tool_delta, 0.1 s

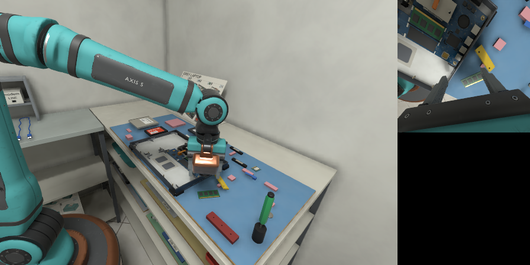R 38 369 468, 0 100 1, 100 0 -7, 77. Camera 431, 2 43 90, 100 -5 0

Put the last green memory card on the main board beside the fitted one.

R463515507500499475500
